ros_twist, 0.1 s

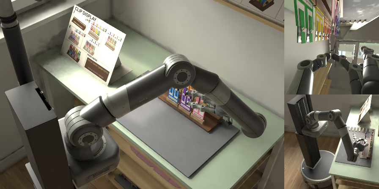R 650 -3 234, 2 99 -15, -100 2 3, 2, tips 0 -15 175, 30 97 176, 0 10 177, -30 105 172. Base. Camera -231 -852 1361, 38 61 -69, 84 -54 0

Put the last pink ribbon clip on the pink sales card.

twist: {linear: {x: 0.000, y: -0.006, z: -0.063}, angular: {x: 0.00, y: 0.00, z: 0.00}}
gripper: {position: 0.000}
thumb: {thumb_x: 0.000, thumb_y: 0.000, thumb_z: 0.000}
index: {index_x: 0.000, index_y: 0.000, index_z: 0.000}
middle: {middle_x: 0.000, middle_y: 0.000, middle_z: 0.000}
ring: {ring_x: 0.000, ring_y: 0.000, ring_z: 0.000}
cmd_vel: {linear: {x: 0.000, y: 0.000}, angular: {z: 0.00}}
